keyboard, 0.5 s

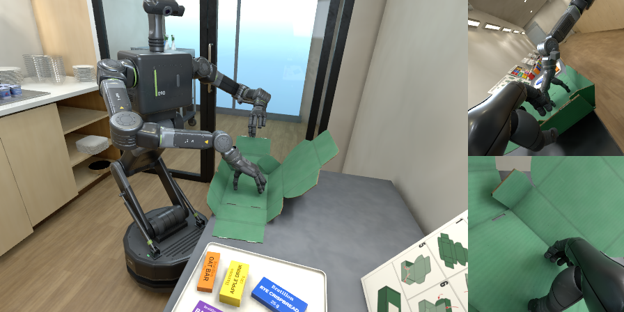R 79 538 851, 2 100 0, 100 -2 2, 76, tips 15 2 125, 21 92 125, 4 92 125, -13 93 122, -28 94 107. L 106 414 1097, -3 90 -44, 21 44 87, 28, tips 15 -25 124, 23 -68 125, 6 -68 125, -10 -41 66, -21 -39 60. Base. Camera 557, 2 43 90, 100 -5 0

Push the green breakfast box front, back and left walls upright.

R> f9 w1 L> a2 f23 s12
